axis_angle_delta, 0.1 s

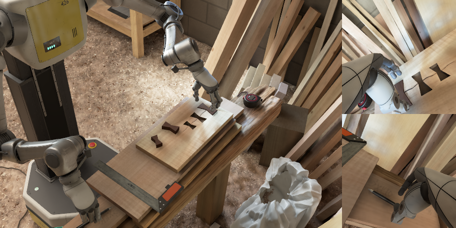R 570 -324 805, 0 0 -100, 97 -24 0, 11, tips 17 32 122, 18 70 124, 7 47 80, -11 43 71. L 577 304 864, 1 -1 -100, -100 -1 -1, 66, tips 12 -10 134, 26 -93 136, 7 -93 135, -11 -43 71. Base. Camera 1196 -716 1893, -45 58 -68, 79 62 1

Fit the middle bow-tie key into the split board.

right position: 0.0 0.0 0.0; rotation: 1.00 0.04 0.01 0.1; gripper: 1.0; thumb: 0.0 0.1 -0.1; index: 0.0 0.0 0.0; middle: 0.0 0.0 0.0; ring: 0.0 0.0 0.0
left position: -1.1 -4.3 0.4; rotation: 0.18 0.18 0.97 2.1; gripper: 7.2; thumb: -0.1 0.3 0.0; index: 0.0 -0.3 0.0; middle: 0.0 -0.3 0.0; ring: 0.0 0.0 0.0
base: 0.0 0.0 0.0
